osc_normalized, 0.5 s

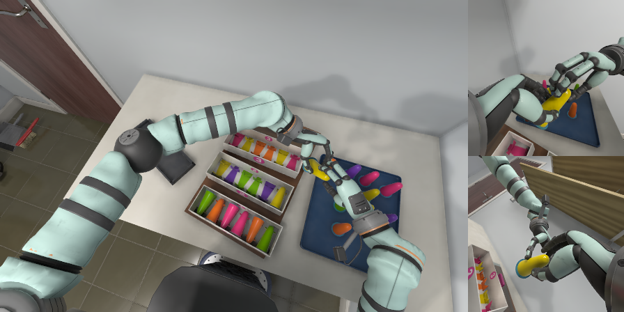R 461 -162 264, 60 45 -66, 50 43 75, 35, tips 13 16 104, 18 63 105, 3 63 106. L 487 -145 248, -56 -39 -73, -57 82 -1, 23, tips 13 -21 104, 18 -56 106, 3 -58 105. Base. Camera 237 -29 760, 39 17 -91, 31 -95 -5

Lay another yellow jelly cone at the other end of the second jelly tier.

[0.021, -0.181, -0.023, -0.100, 0.146, -0.015, 0.06, -0.007, -0.005, 0.000, -0.006, -0.002, 0.000, 0.000, 0.000, 0.000, -0.001, 0.212, -0.105, 0.142, -0.116, -0.195, 0.79, 0.000, 0.000, 0.000, 0.000, 0.000, 0.000, 0.000, 0.000, 0.000, 0.000, 0.000, 0.000]
